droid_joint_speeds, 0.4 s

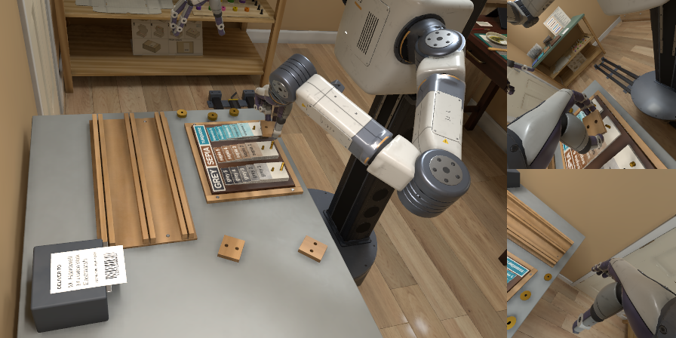R joints 92 41 -79 120 -118 92 -105, 520 -115 192, 0 0 -100, 100 0 0, 96, tips 15 -12 123, 21 106 124, 4 106 125, -13 107 122, -28 104 102. L joints 61 59 -61 122 105 -74 -44, 388 153 90, 0 1 -100, 19 98 1, 45, tips 15 -16 124, 24 -76 125, 7 -76 125, -10 -42 56, -22 -42 51. Torso joints 638. Camera 799 936 731, -33 -67 -67, -94 29 17

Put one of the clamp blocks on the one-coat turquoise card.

[0.00, 0.00, 0.00, 0.00, 0.00, 0.00, 0.00, 0.00, 0.000, 0.000, 0.000, 0.000, 0.000, 0.000, 0.000, 0.000, 0.000, 0.000, 0.000, 0.000, 0.000, 0.000, 0.000, -0.01, -0.36, -0.17, 0.11, -0.55, 0.20, 0.75, 0.69, 0.000, 0.000, 0.000, 0.000, 0.000, 0.000, 0.000, 0.000, 0.000, 0.000, 0.000, 0.000, 0.000, 0.000, 0.000, 0.001]
